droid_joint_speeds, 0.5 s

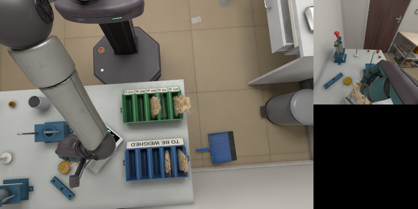R joints 1 53 9 88 115 -60 -7, 615 -104 292, 42 -19 -89, -41 -91 0, 2, tips 15 38 124, 21 56 125, 4 55 125, -12 51 122, -27 53 109. Torso joints 859. Base. Camera 522 196 1037, -10 1 -99, 6 100 0

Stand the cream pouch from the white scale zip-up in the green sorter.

[-0.01, -0.05, 0.01, 0.06, -0.01, 0.01, 0.00, 1.00, 0.000, 0.000, 0.000, -0.002, -0.002, -0.001, 0.000, 0.000, 0.000, -0.001, -0.005, 0.001, 0.001, -0.002, 0.000, 0.000, 0.000, 0.000, 0.000]
